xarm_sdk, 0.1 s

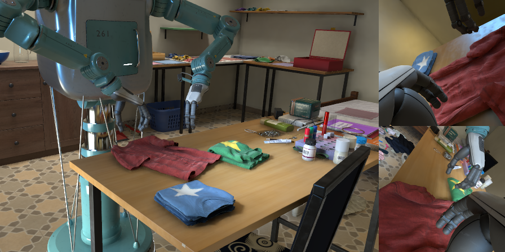R 337 -60 112, 0 2 -100, 33 94 2, 45, tips 15 17 124, 21 77 125, 4 77 125. L 383 155 104, 4 -4 -100, -63 78 -6, 45, tips 15 -17 124, 21 -77 125, 4 -77 125. Base. Camera 1267 -648 440, -71 64 -28, 66 75 4
right.set_servo_cartesian([336.5, -60.2, 112.2, 179.1, -0.1, 160.7])
right.set_gripper_position(400)
right.move_thumb(14.7, 16.9, 124.4)
right.move_index(21.2, 76.9, 125.4)
right.move_middle(4.1, 77.1, 125.4)
left.set_servo_cartesian([383.4, 154.5, 103.9, -176.7, 0.1, -140.9])
left.set_gripper_position(398)
left.move_thumb(15.0, -16.9, 124.1)
left.move_index(20.9, -76.8, 125.2)
left.move_middle(3.8, -77.0, 125.1)
base.move(0.0, 0.0, 0.0)

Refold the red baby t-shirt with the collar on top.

right.set_servo_cartesian([332.7, -34.9, 112.2, 180.6, -0.1, 167.7])
right.set_gripper_position(402)
right.move_thumb(14.8, 16.6, 124.4)
right.move_index(21.1, 77.2, 125.3)
right.move_middle(4.1, 76.8, 125.4)
left.set_servo_cartesian([399.6, 154.4, 99.9, -177.1, -0.2, -146.9])
left.set_gripper_position(396)
left.move_thumb(15.1, -16.7, 124.1)
left.move_index(20.9, -76.6, 125.2)
left.move_middle(3.9, -77.0, 125.0)
base.move(0.0, 0.2, 0.0)
